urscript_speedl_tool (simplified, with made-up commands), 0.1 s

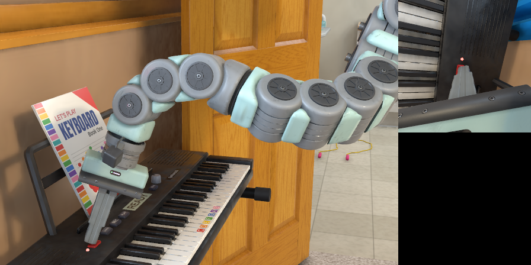R -190 421 903, -35 94 -5, -93 -35 -12, 0. Base. Camera 1203, 0 25 97, 100 0 0

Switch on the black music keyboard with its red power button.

speedl(in_tool([0.000, 0.000, 0.000, 0.00, 0.00, 0.00]), a=5)
rq_move(254)
set_base([0.000, 0.000, 0.00])
